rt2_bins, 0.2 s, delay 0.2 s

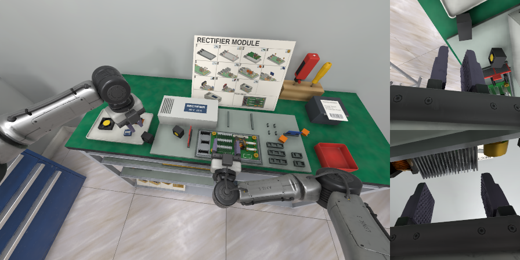R 480 -142 87, 98 -22 0, 22 98 0, 68. L 555 179 151, 0 0 -100, 64 -76 0, 21. Camera 230 -6 585, 55 -5 -84, -9 -100 0

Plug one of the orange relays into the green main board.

0 130 119 146 161 131 127 138 128 128 128 128 128 128 197
